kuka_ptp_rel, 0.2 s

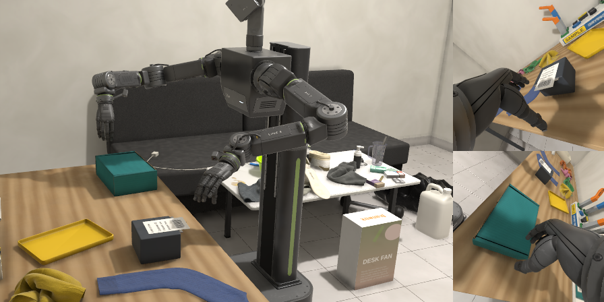R joints 73 30 -70 72 90 -75 -41, 589 -116 933, -3 -17 -98, 21 96 -17, 50, tips 13 8 105, 18 70 105, 3 70 105, -10 71 102, -23 72 92. L joints -43 74 23 117 5 -50 85, 461 513 903, 36 22 -91, -76 -49 -42, 81, tips 12 9 104, 18 -85 105, 4 -86 105, -10 -86 102, -23 -85 87. Torso joints 711. Base. Camera 1012 1789 1499, -41 -86 -31, -91 42 3

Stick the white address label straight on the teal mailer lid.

R: GRIP(50.6)
L: PTP_REL {A1 0.54, A2 -5.78, A3 0.21, A4 -3.00, A5 -8.76, A6 11.42, A7 0.21}
L: GRIP(59.9)
L: SET_thumb({thumb_x 0.0, thumb_y -7.8, thumb_z 0.1})
L: SET_index({index_x -0.1, index_y 8.1, index_z -0.8})
L: SET_middle({middle_x 0.0, middle_y 8.3, middle_z 0.0})
L: SET_ring({ring_x 0.0, ring_y 8.4, ring_z 0.0})
L: SET_little({little_x 0.0, little_y 5.1, little_z 2.4})
